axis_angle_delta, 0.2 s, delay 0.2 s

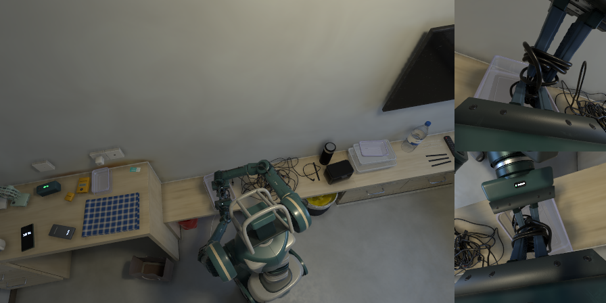R 510 -29 146, -1 1 -100, 41 91 0, 14. L 524 -35 103, 91 -41 -11, -39 -90 17, 18. Base. Camera -240 236 1998, 46 -21 -86, -52 -85 -7

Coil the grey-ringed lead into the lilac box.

right position: 0.1 -0.2 0.0; rotation: -0.90 -0.08 -0.44 0.5; gripper: 0.8
left position: 0.0 0.2 0.0; rotation: 0.90 -0.42 -0.11 1.8; gripper: 0.9
